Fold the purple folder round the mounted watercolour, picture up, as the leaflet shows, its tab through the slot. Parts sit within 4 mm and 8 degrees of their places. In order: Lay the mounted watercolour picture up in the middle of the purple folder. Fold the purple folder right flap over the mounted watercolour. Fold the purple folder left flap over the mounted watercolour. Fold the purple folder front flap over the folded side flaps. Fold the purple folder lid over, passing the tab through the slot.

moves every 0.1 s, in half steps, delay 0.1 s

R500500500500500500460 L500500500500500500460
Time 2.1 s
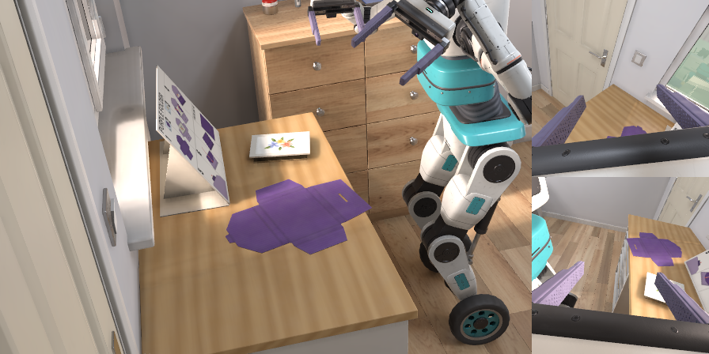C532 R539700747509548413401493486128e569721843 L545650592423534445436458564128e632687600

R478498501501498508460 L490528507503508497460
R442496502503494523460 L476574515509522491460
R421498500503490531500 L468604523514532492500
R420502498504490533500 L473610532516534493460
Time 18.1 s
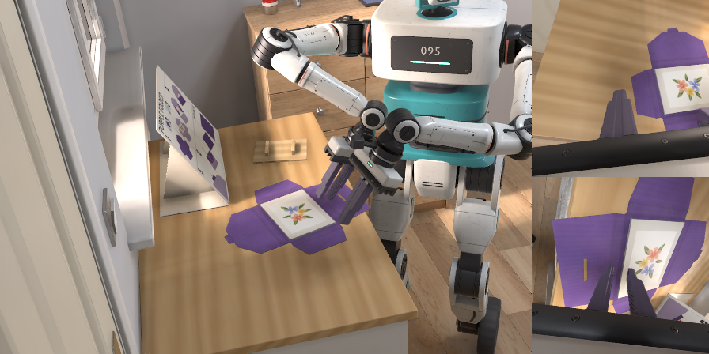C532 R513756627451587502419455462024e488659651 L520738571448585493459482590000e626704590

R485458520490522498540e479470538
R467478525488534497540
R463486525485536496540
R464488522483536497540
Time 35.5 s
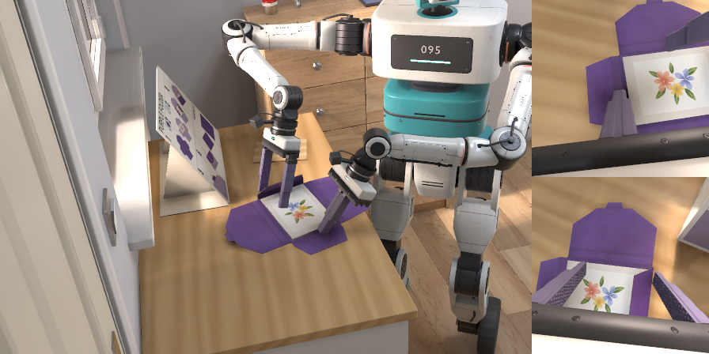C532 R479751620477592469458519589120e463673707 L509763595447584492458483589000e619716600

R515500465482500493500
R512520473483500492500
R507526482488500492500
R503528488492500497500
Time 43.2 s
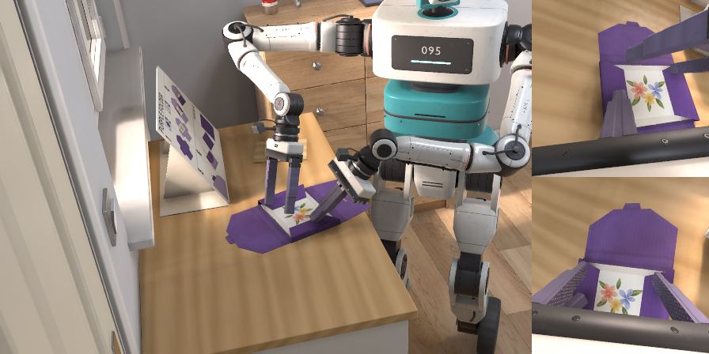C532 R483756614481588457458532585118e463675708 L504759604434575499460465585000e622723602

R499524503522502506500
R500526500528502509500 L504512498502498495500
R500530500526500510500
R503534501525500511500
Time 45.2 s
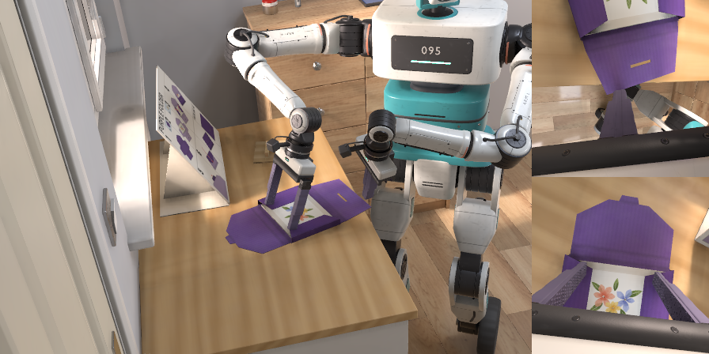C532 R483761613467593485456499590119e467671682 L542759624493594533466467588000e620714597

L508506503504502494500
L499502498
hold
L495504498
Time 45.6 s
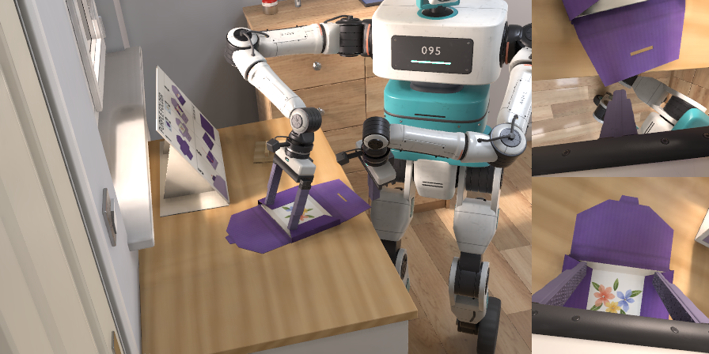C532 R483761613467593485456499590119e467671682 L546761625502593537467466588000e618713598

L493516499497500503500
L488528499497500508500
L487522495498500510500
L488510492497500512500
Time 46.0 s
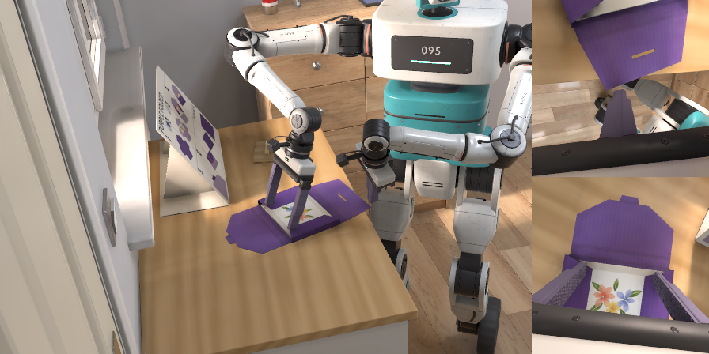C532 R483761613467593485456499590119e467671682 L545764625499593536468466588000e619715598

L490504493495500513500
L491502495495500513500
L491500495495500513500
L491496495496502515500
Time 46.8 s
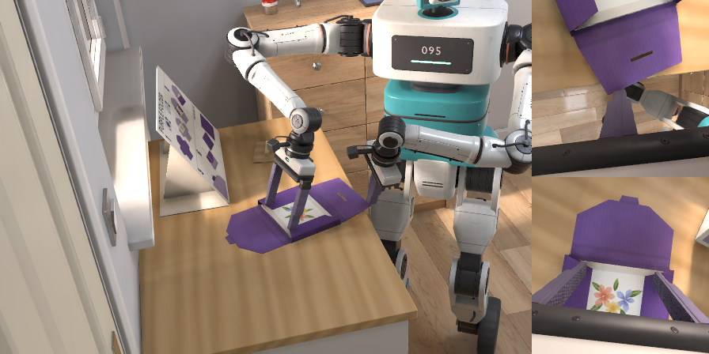C532 R483761613467593485456499590119e467671682 L544764625484594530478467592000e627718596

L488476492498512516500
L484472489496512515500
L477464488496510515500
L469458485498508514500
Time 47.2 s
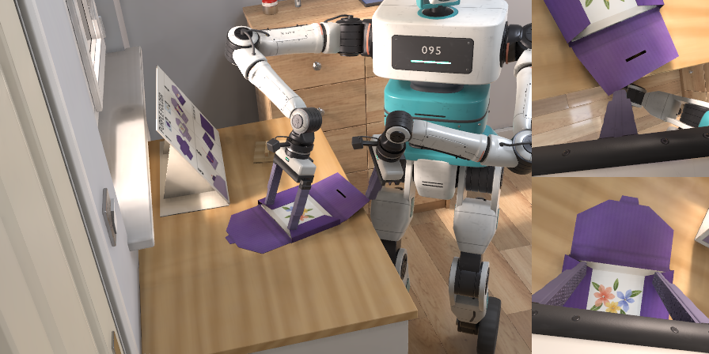C532 R483761613467593485456499590119e467669682 L543759624477592530490467594000e630717595

L458460479499506513500
L449464474499504513500
L443476470497498512500
L446484471498494510500
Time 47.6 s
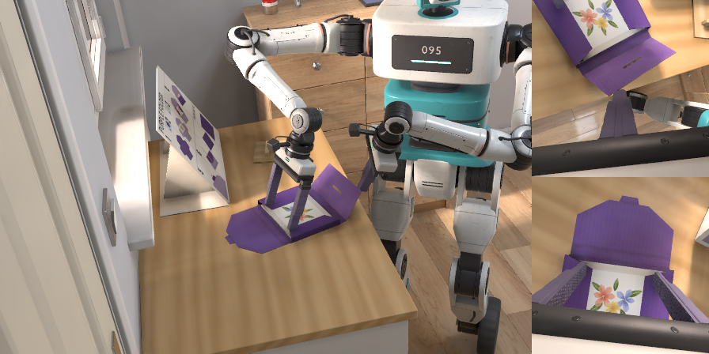C532 R483761613467593485456499590119e467669682 L536750620470590531498467594000e627713594

L465492480499494507500
L487498490
hold
hold
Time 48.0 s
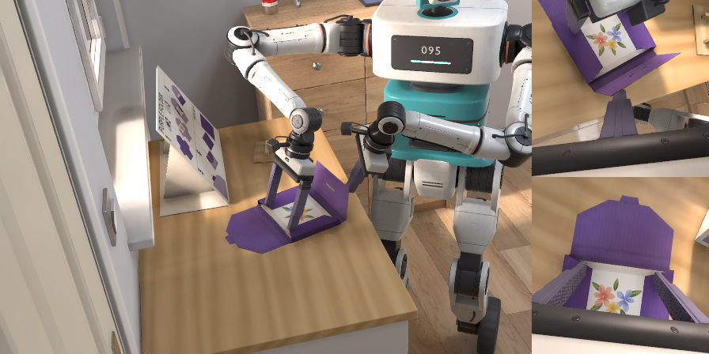C532 R483761613467593485456499590119e467669682 L529747617465589529496468595000e624711594

hold
L488540492502496495500
L476576486503490488500
L480578489504482481500
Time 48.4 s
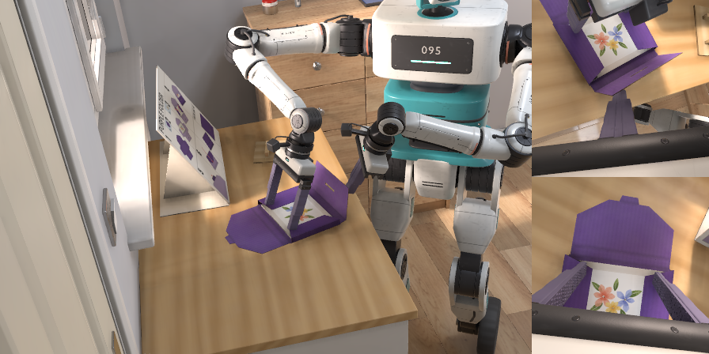C532 R483761613467593485456499590119e467669682 L528750616465589529495468594000e623712595

L487558495505476476500
L491536500507474475500
L491518500507476475500
L493508499505482482500
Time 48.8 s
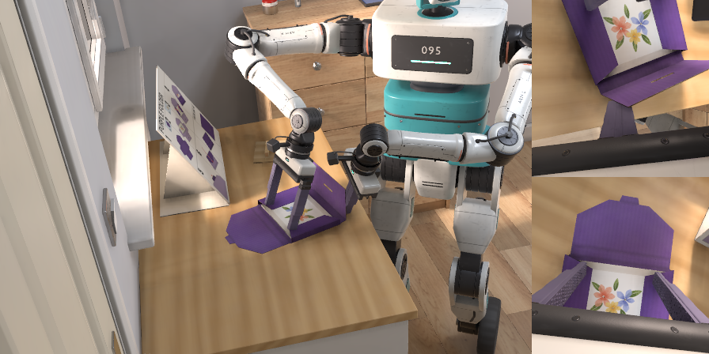C532 R483761613467593485456499590119e467669682 L525763615476593528474466590000e615712599

L490504498505488491500
L490500498503492497500
L490496498500494500500
L488490497
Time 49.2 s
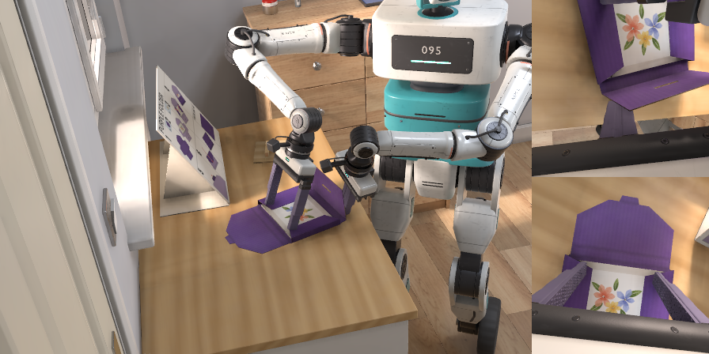C532 R483761613467593485456499590119e467669682 L525763615482594529462466586000e611710601

L485486496499500507500
L482486493496500511500
L479488492496500511500
L479492492496500511500
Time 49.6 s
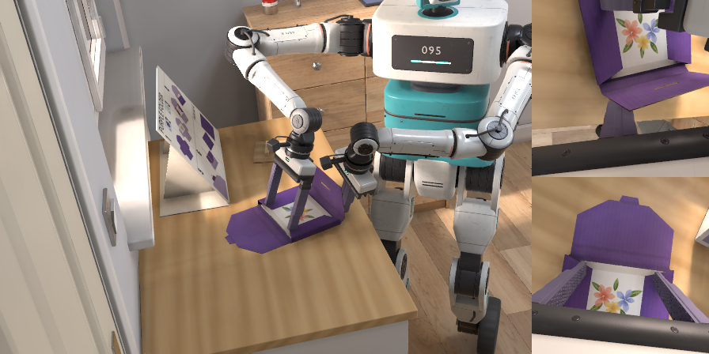C532 R483761613467593485456499590119e467669682 L524761614480594528462466586000e611709600

L482494493495500513500
L487490495494500516500
L491478495492500517500
L483458492491500519500
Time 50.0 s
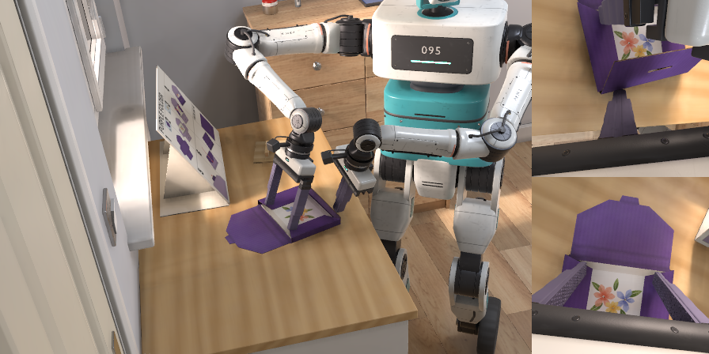C532 R483761613467593485456499590119e467669682 L521759613472593524464467587000e613710599

L471448484492500521500
L461474482493500518500
L461512480493500514500
L468530486
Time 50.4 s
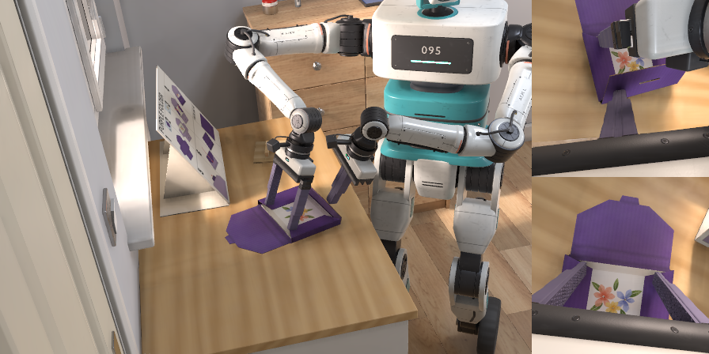C532 R483761613467593485456499590119e467669682 L516751611460590518468467589000e616709597

L475530489499500503500
L484524494
L494520496
L501524497
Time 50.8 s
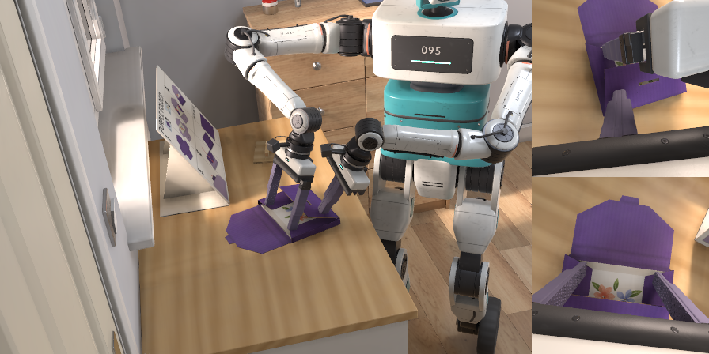C532 R483761613467593485456499590119e467669682 L511757608456588517470468590000e613711599

L505530496
L507524495
hold
hold
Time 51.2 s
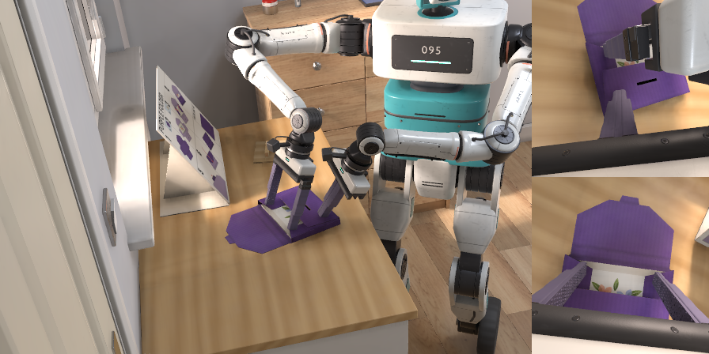C532 R483761613467593485456499590119e467669682 L510759608455588517470467590000e614712599

R502502504
R496480495499500494491
R471464469495498489500
R443458440488496483500 L507520495498500496500
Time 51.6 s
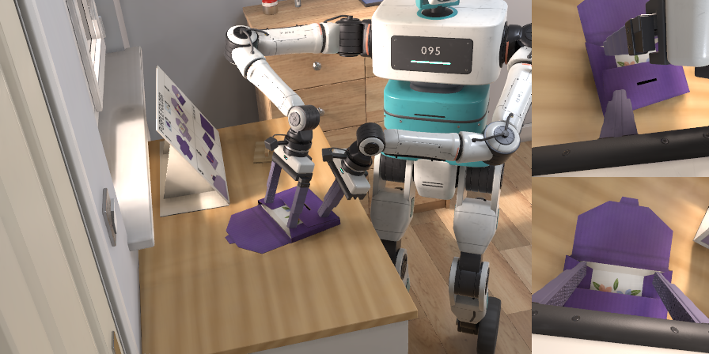C532 R482758612470594484456501590120e467669683 L510759608455588517470467590000e615712599

R426470428485494480500
R423480425483494481500
R423494425483494481500e499510498
R423506425483494481500
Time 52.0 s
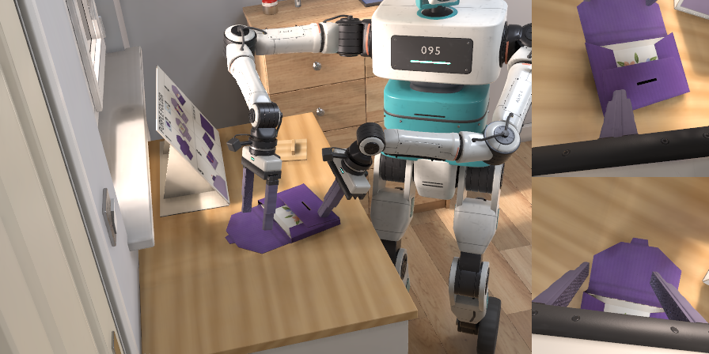C532 R467752597484595473454517587110e466670687 L510759608455588517471467590000e615712599

R424520427483494481500
R431528432484494483500
R457522458489496490500
R486510484
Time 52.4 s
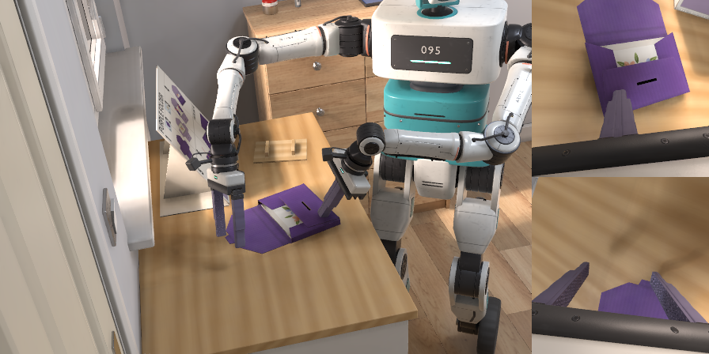C532 R451756583498593462454533582110e467676681 L510759608455588517471467590000e615712599

hold
hold
hold
hold
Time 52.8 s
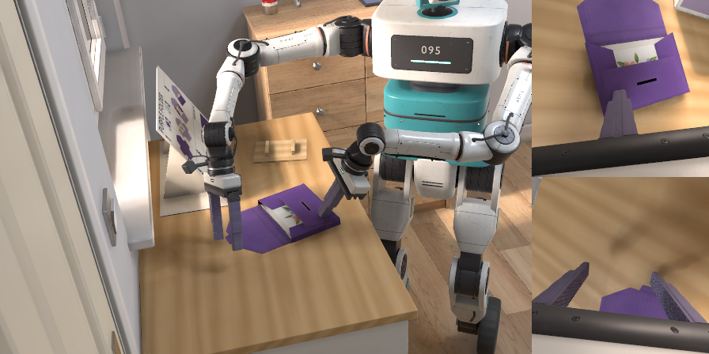C532 R451756582498592461454534582110e467677679 L510759608455588517471467590000e615712599

R503514503
R510522507
R512518508
R511506506
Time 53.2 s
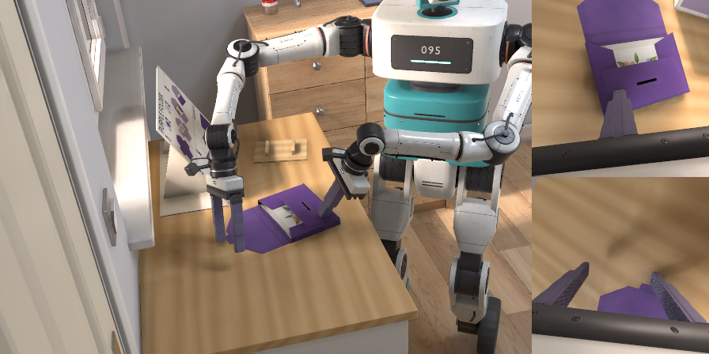C532 R452758583498592461454534582110e467678680 L510759608455588517471467590000e615712599

R511500504502500499500
R507494501
R508492503
R512492503
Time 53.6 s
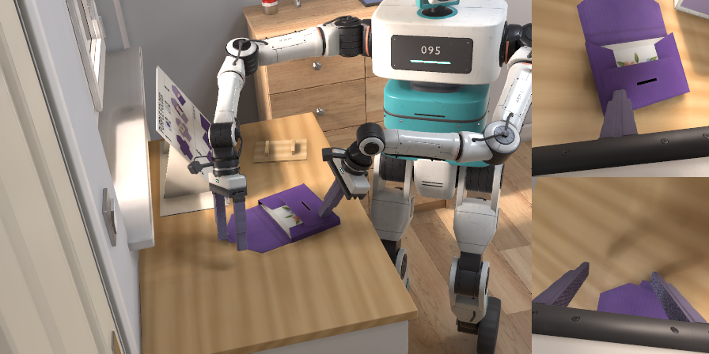C532 R453757584498592461453533582111e467677681 L510759608455588517471467590000e615712599

R518496505
R525502507
R523510507
R519520504
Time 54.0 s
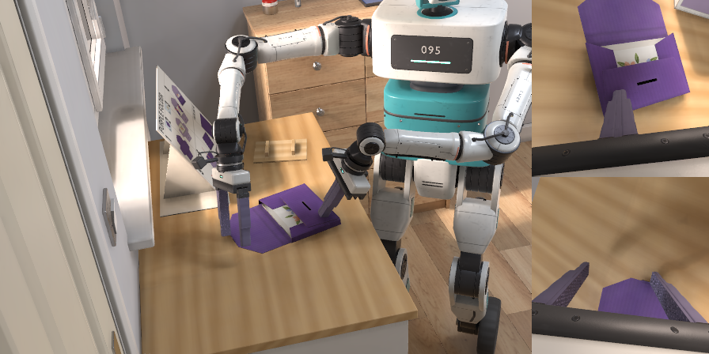C532 R456756585497592461453533582110e466676683 L511759608455588517471468590000e615712599

R509522500
R499518498501500497500
R487496501512502501500
R474484510523504507500
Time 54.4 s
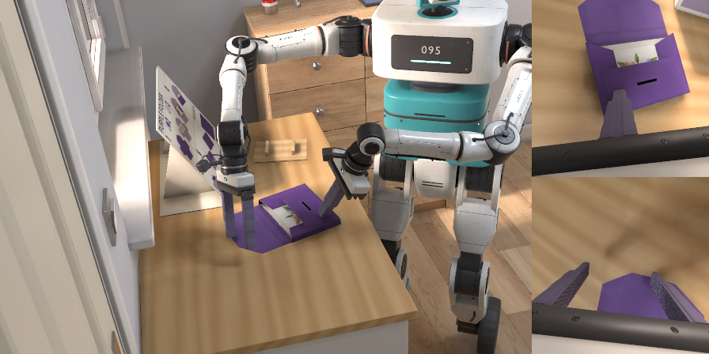C532 R458758586498593464454531583110e466676683 L511759608455588517471467590000e615712599

R460488529526498510500
R449504549526488508500
R447516554526484508500
R452518545526486508500e508498479
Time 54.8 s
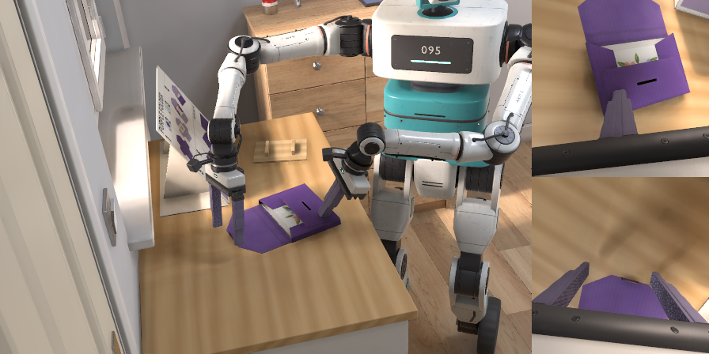C532 R449757594493598482449512585110e468674678 L511759608455588517471467590000e615712599

R461518530526486508500e514500463
R467518519524486509500e517506455
R481514511516490506500
hold
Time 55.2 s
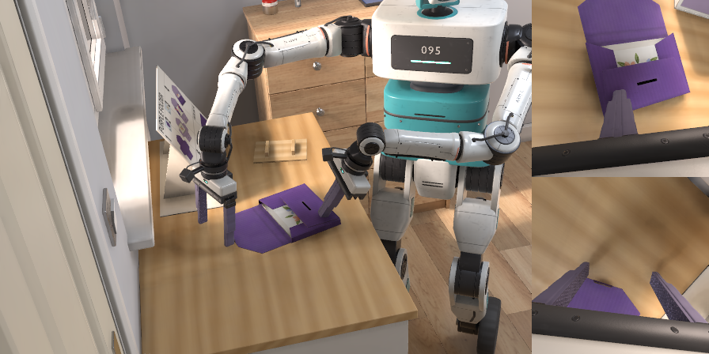C532 R441760600488599499440494580110e471675671 L511759608455588517471467590000e615712599

hold
hold
R504512500501502497500
R511522506504504494500
R513520505506502493500
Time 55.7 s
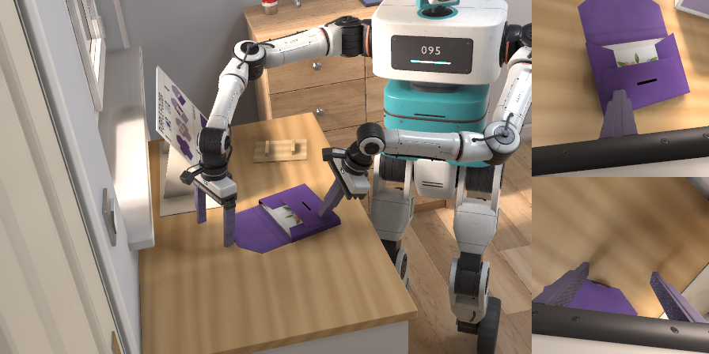C532 R441761601488599500439493579110e471676670 L511759608455588517471467590000e615712599

R511510504508500492500
R506506504507500490500
R503506501507500490500
R500502500509500490500
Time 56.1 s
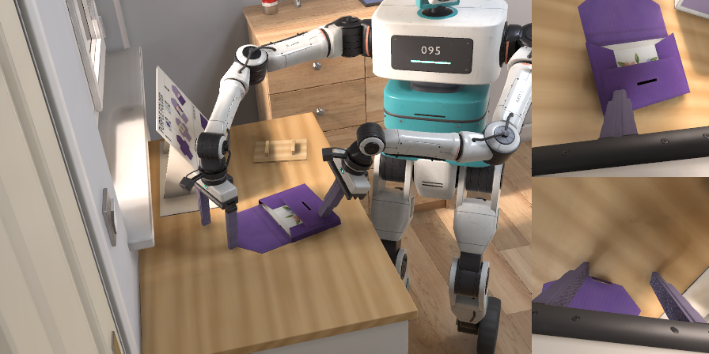C532 R443763602494600504440493580110e473678667 L511759608455588517471467590000e615712599

R499498498509498491500
R499494498508496492500
R499490498506494493500
R501486497505494496500
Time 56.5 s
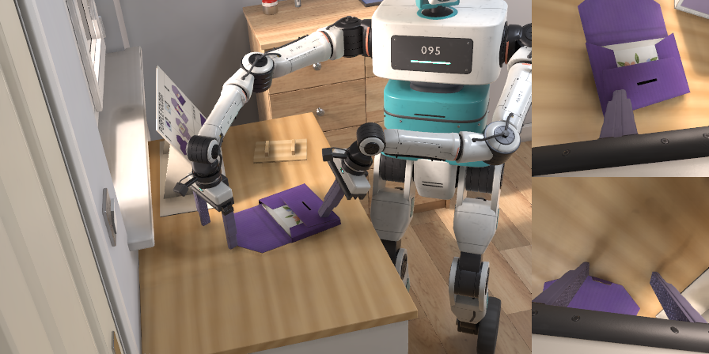C532 R443763602501600509439493579110e477680661 L511759608455588517471467590000e615712599

R502482499505494496500
R504474498503492497500
R506468499501492497500
R512462501499492498500
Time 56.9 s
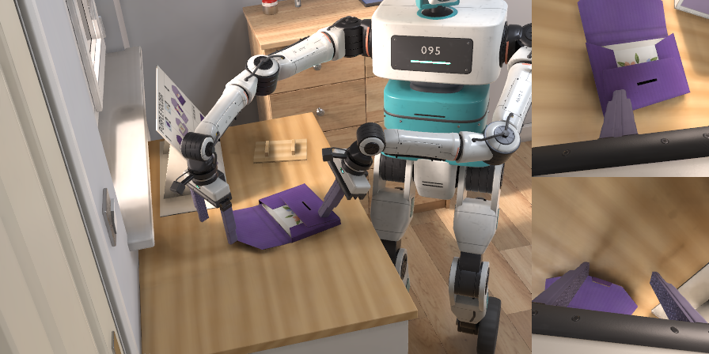C532 R444758602503599512436493576110e479680657 L511759608455588517471467590000e615712599

R517460503499492498500
R524462509497494499500
R532466514496498500500
R544470520495498498500
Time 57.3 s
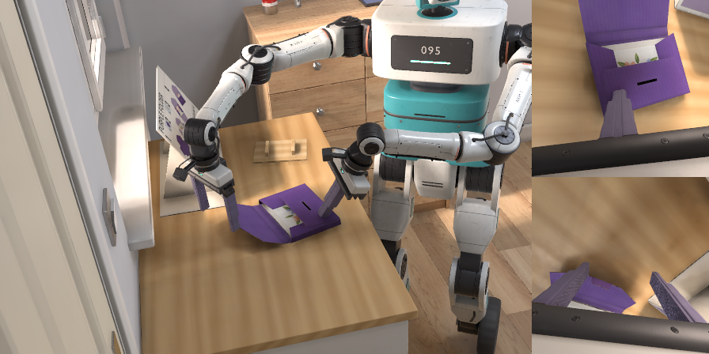C532 R446750602503599511433494574110e475674663 L511759608455588517471467590000e615712599

R546472521495498498500
R554488522497502497500
R553504520500504496500
R534510513
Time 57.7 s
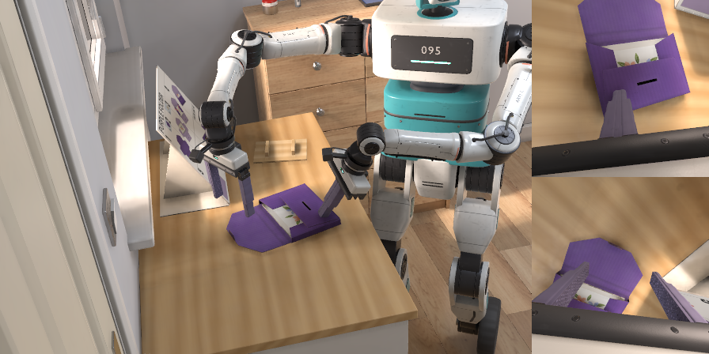C532 R457744607503600507432497574110e470669675 L511759608455588517471467590000e615712599

hold
hold
hold
R464508483498502505500
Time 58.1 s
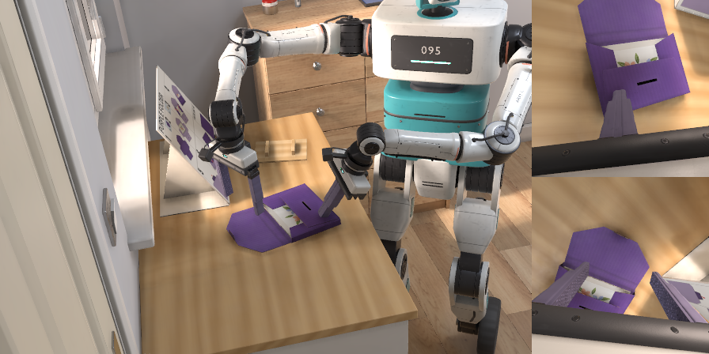C532 R461745609505600507433498574110e469669678 L511759608455588517471467590000e615712599

R430516470494504511500
R420530468493506514500
R425544470492508517500
R444562477493508518500e507516482
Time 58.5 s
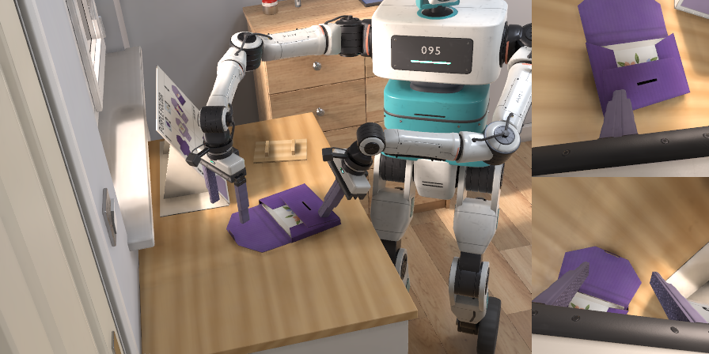C532 R450748604499600504435496576110e470671673 L511759608455588517471467590000e615712599

R462572484492506517500e502518490
R484560494495504509500e498524496
R502540499500502500500e501518493
R508518503505502496500e504510489
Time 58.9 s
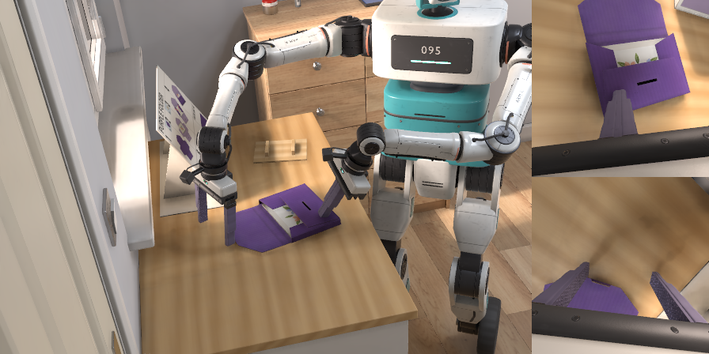C532 R442761601489599500440493579110e471676670 L511759608455588517471467590000e615712599

R508508503508502492500 Le501510506
R506506504507500490500
R505506502507500490500
hold
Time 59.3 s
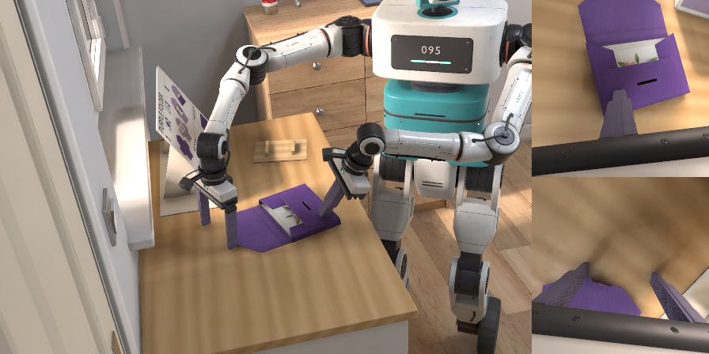C532 R443763602494600504440493580110e473678667 L511759608455588517471467590000e615713600

hold
hold
hold
R503504501
hold
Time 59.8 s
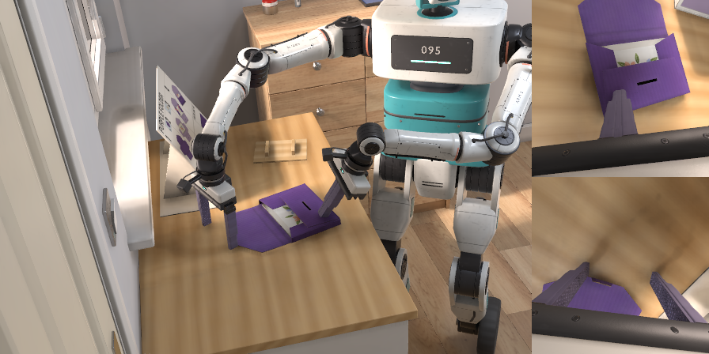C532 R444763602496600505441493580110e473678666 L511759608455588517471467590000e615713600

hold
R502502499507496495500
R500498500509494491500
R499494498508494492500
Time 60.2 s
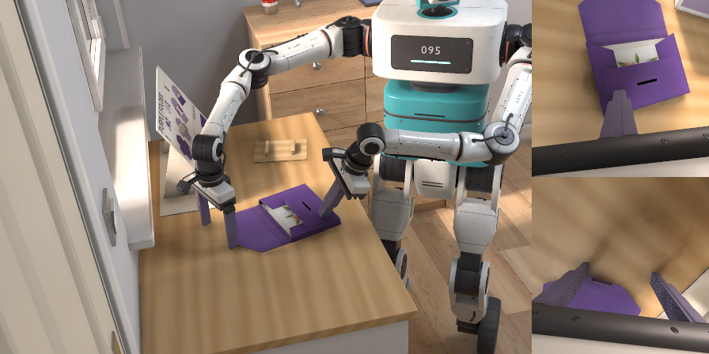C532 R444763602497600507440493580110e474679664 L511759608455588517471468590000e615713600

R502490499506494493500
R502486499506496493500
R504482498504494494500
R504474498503492497500
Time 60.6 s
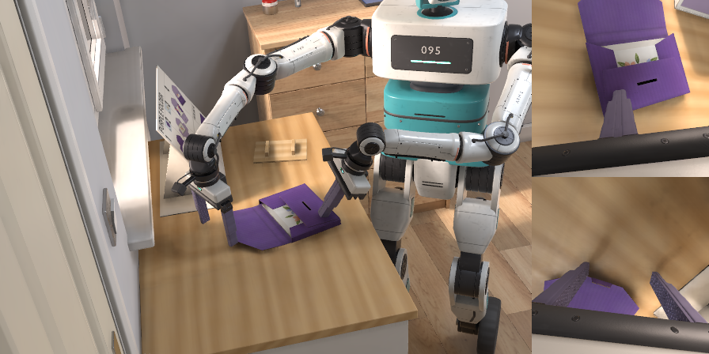C532 R444760602503599511437493578110e478681659 L511759608455588517471467590000e615713600

R506468499504490498500
R510464502502492499500
R515462504497494499500
R523462507495496498500
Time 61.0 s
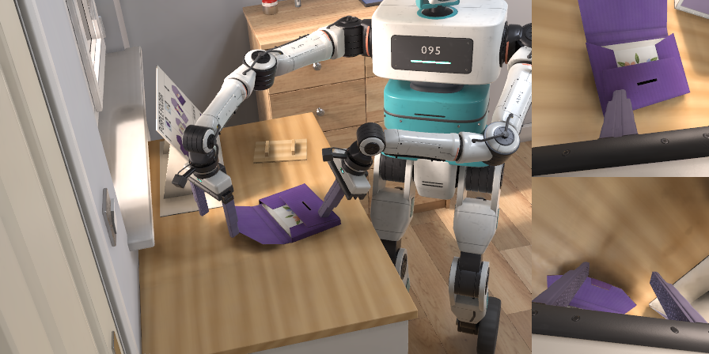C532 R445754602503599513434493574110e478677659 L511759608455588517471467590000e615713600

R530464513495496498500
R540468517495498498500
R549476522
R557492525498500496500
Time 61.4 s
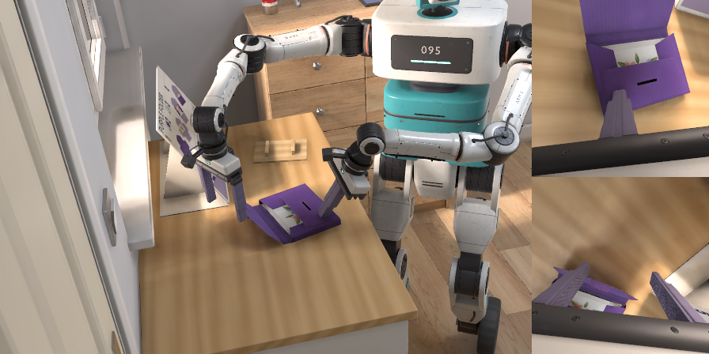C532 R452745605503600507433497574110e472670670 L511759608455588517471467590000e615713600

R556508523500502496500e488486536
R535510515e495490518
Re499498503
hold
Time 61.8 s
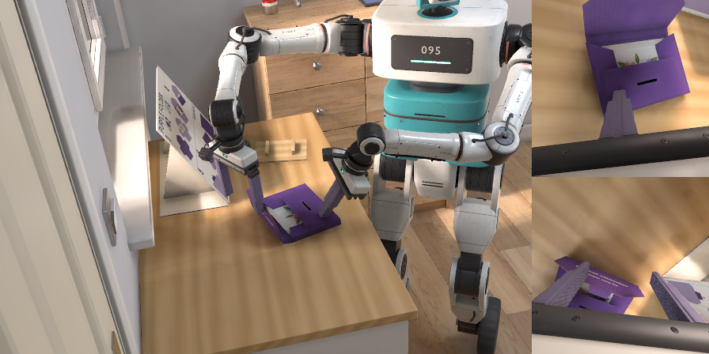C532 R462745609505600507433498574110e469668678 L511759608455588517471467590000e615713600

hold
R499502498
hold
R512510501
R532526508499500503500
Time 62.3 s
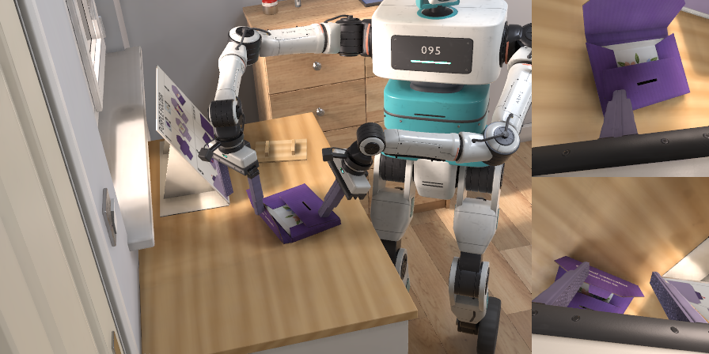C532 R462745609505600507433498574110e469668678 L511759608455588517471467590000e615713600

R545542513497500503500
R545548517497500503500
R523550512501502502500
R485546496504508500500
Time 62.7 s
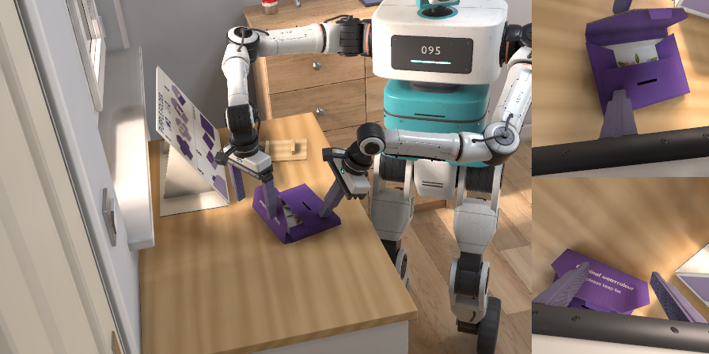C532 R469751611503600505433498575110e467669681 L511759608455588517471467590000e615713600

R468540488504514500500
R480538494503516503500
R494532501501516506500
R502522505498514505500
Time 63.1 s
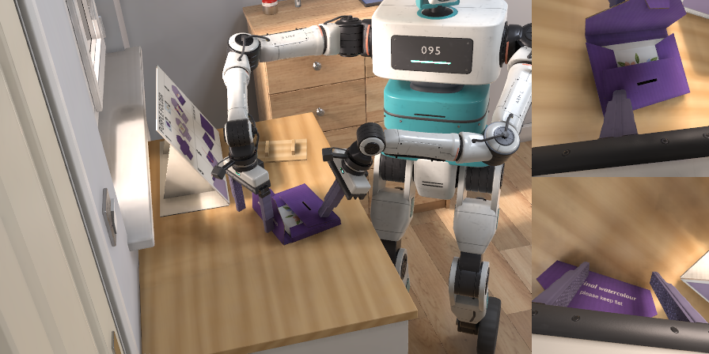C532 R467761611503600507440496580110e468673678 L511759608455588517471467590000e615713600

R507512506497512503500
R507506506499508503500
R506502504
R505498502499500498500
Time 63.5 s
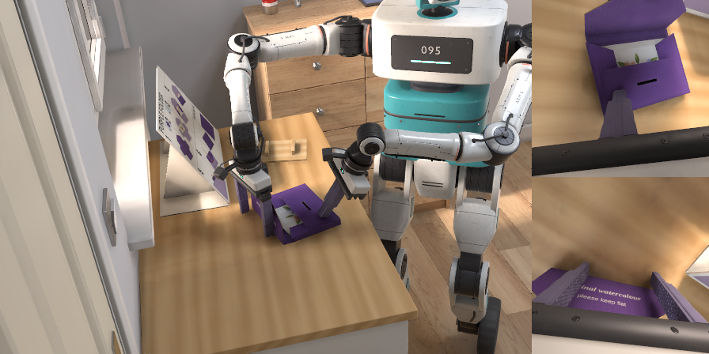C532 R468764612500600505448495586110e467673680 L511759608455588517471467590000e615713600

R505496502496498495500
R504494500491492495500
R506492499487486495500
R510492498481482497500
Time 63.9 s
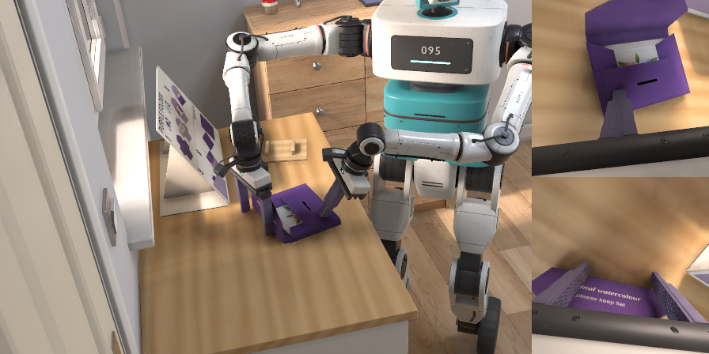C532 R468763612501600502448499585110e466673683 L511759608455588517471467590000e615713600

R513488494478478499500
R515484489476472500500
R525482487476470500500 L503520497
R541482488476472500500
